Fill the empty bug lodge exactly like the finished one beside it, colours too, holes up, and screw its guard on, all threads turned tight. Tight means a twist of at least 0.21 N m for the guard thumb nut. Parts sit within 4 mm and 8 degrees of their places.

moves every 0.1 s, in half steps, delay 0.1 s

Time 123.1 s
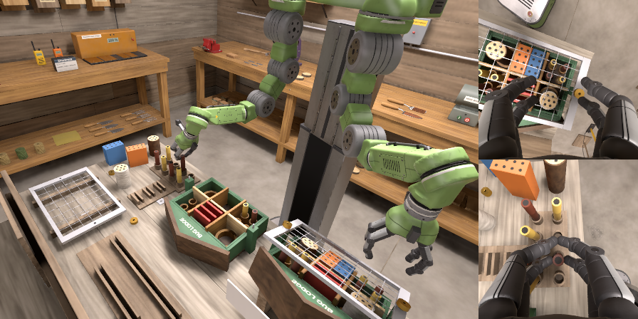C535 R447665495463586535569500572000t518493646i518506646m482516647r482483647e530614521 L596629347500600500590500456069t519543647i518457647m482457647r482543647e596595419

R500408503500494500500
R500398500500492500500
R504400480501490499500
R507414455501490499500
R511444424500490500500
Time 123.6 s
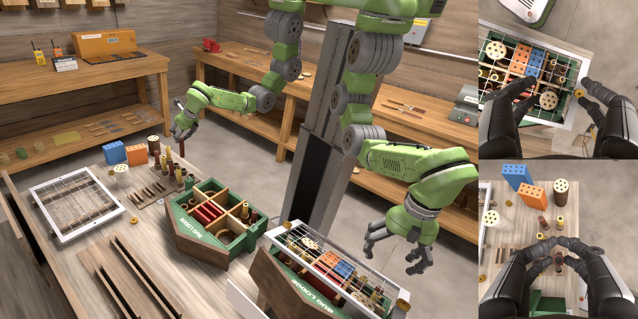C535 R447641493461586532564500577000t518493646i518506646m482516647r482483647e529608520 L596629347500600500590500456069t519543647i518457647m482457647r482543647e596595419

R515476404500490500500
R517492395500490500500
R518498393499490499500
R518500393499490499500
R518500393499490499500
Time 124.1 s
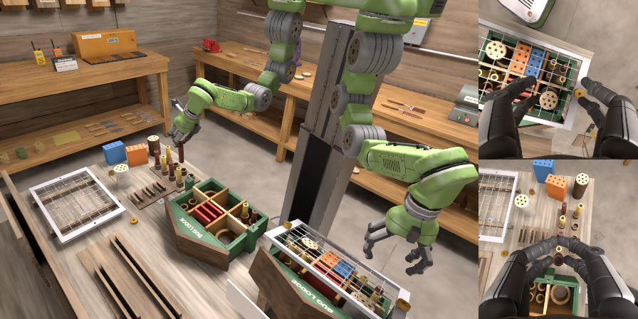C535 R451634468459586529557500582000t518493646i518506646m482516647r482483647e524601507 L596629347500600500590500456069t519543647i518457647m482457647r482543647e596595419

R520498395497490500500
R518502396497490500500
R516520406497490500500
R513542423497492500500
R507566455
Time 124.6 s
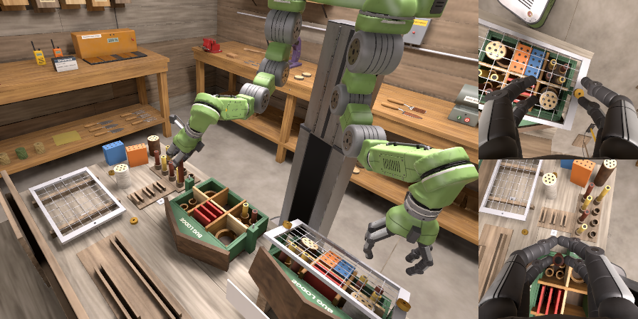C535 R455635439457586526550499587000t518493646i518506646m482516647r482483647e520596489 L596629347500600500590500456069t519543647i518457647m482457647r482543647e596595419

R502576485
R501566501497498500500
R501542507
R501520504
hold
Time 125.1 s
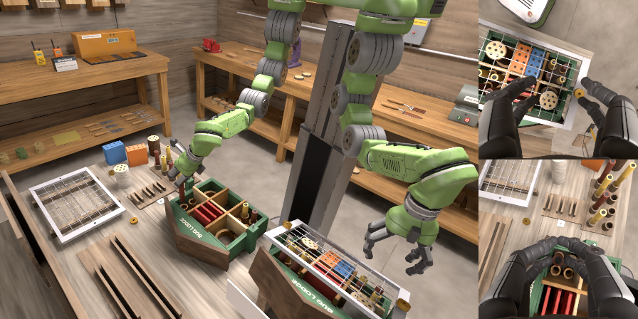C535 R456651433456587524548500588000t518493646i518506646m482516647r482483647e520599486 L596629347500600500590500456069t519543647i518457647m482457647r482543647e596595419

hold
R500498503
hold
hold
hold
hold
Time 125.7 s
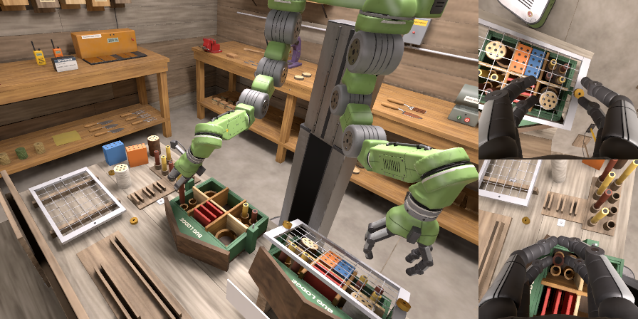C535 R456652433456587524547500588000t518493646i518506646m482516647r482483647e520600486 L596629347500600500590500456069t519543647i518457647m482457647r482543647e596595419

R501498504
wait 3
R503508503
R506516500501500501500
R506522500
R506522500
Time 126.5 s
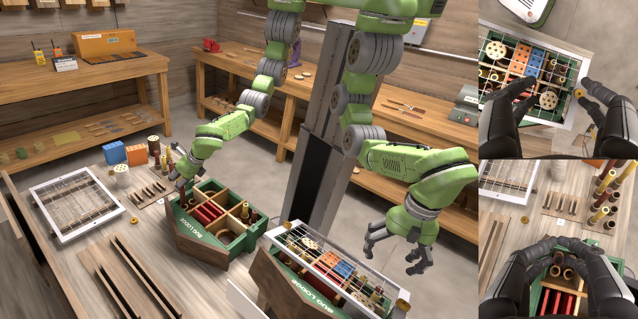C535 R457654433456586524548500588000t518493646i518506646m482516647r482483647e520600486 L596629347500600500590500456069t519543647i518457647m482457647r482543647e596595419

R504524502
R503524503
R501532504
R500540503
R500534503
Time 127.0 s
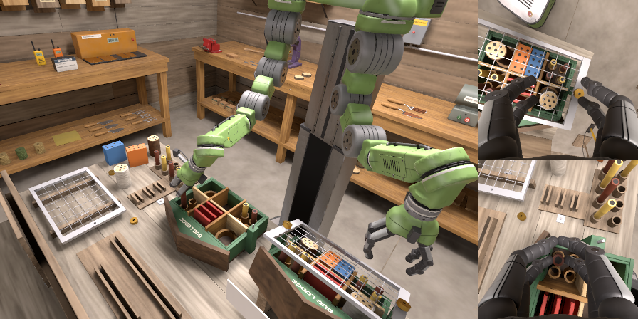C535 R458661432456586525548499588000t518493646i518506646m482516647r482483647e521601486 L596629347500600500590500456069t519543647i518457647m482457647r482543647e596595419

R501524504
R500510503
hold
hold
hold
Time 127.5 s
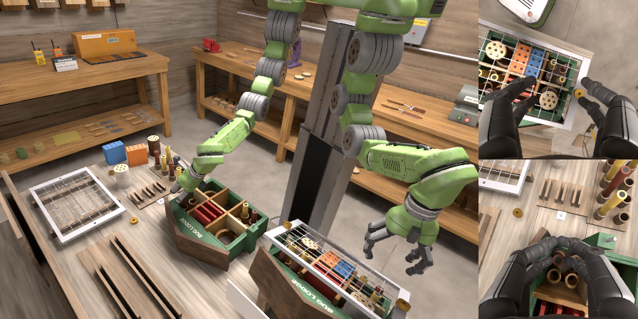C535 R457667432456586524548500588000t518493646i518506646m482516647r482483647e520602486 L596629347500600500590500456069t519543647i518457647m482457647r482543647e596595419

hold
Rt500499500i500499499m500496499r500504499
Rt500493500i500507500m500500499r500500499
Rt500489500i500513500m500503500r500497500
Rt500489501i500513501m500504500r500497500
Rr500497500
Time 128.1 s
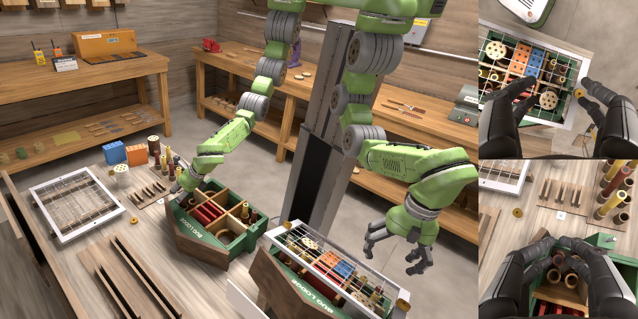C535 R457667433456586524548500588009t518486646i518511646m482517646r482482646e520602486 L596629347500600500590500456069t519543647i518457647m482457647r482543647e596595419

hold
Rr500499500
Ri500501500
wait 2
R503488503
R501472504
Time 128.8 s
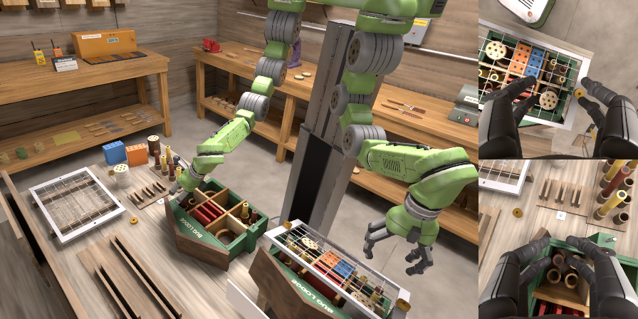C535 R457667433456586524548500588024t518480647i518520647m482520647r482480646e520602486 L596629347500600500590500456069t519543647i518457647m482457647r482543647e596595419

R498444510
R492422521i500501500m500501500
R477436557
R461470599
R450494625500502500500
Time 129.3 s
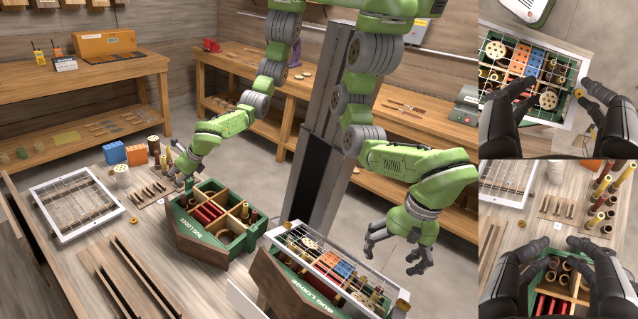C535 R454653440456586524547500588025t518480647i518521647m482521647r482480646e521602491 L597630347500600500590500456069t519543647i518457647m482457647r482543647e596594419

R447498628
R448500627
R449502624
R455512610
R464528591
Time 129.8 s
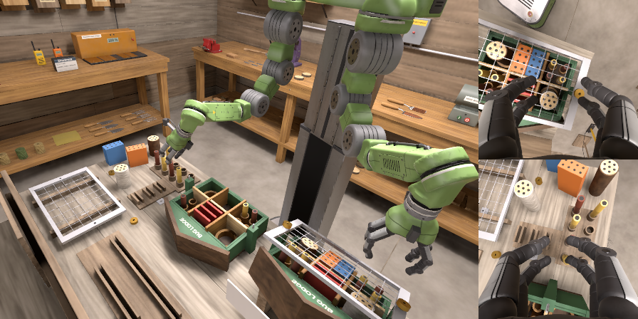C535 R440653473456587523548501588025t518480647i518521647m482521647r482480646e523609510 L596629347500600500590500456069t519543647i518457647m482457647r482543647e596594419

R478536559
R490536528
R498522507
hold
hold
